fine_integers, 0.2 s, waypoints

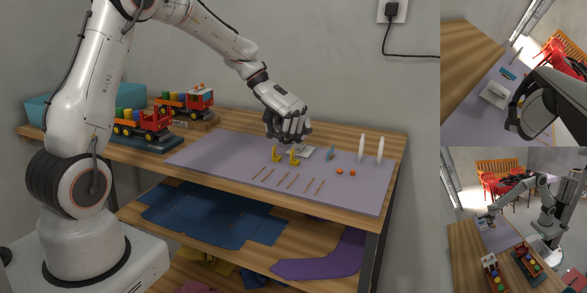R 643 -174 50, 1 -1 -100, 4 -100 1, 4, tips 24 48 155, 25 84 156, 9 63 92, -14 60 81, -31 58 74. Base. Camera -258 -545 465, 76 51 -40, 55 -84 -3
64285,-17397,4970,31290,587,98,385,2424,4842,15468,2534,8421,15622,920,6292,9169,-1423,6039,8133,-3080,5832,7380,0,0,0

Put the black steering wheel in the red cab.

64202,-11912,5283,31288,587,82,0,2435,5118,15355,2538,8129,15502,916,6311,9224,-1440,6073,8111,-3025,5831,7373,-1,-16,1
